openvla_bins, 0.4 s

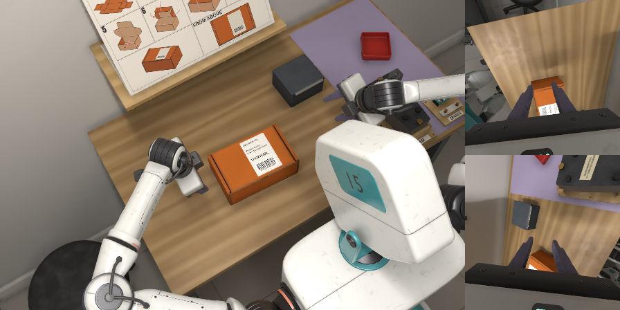R 273 -127 1355, -26 2 97, 54 83 13, 50. L -88 62 1283, 18 24 95, -45 -84 30, 50. Base. Camera 1341, -7 -46 -89

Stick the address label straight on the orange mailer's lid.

128 128 128 128 128 128 100 103 136 119 132 129 128 99 128 128 128
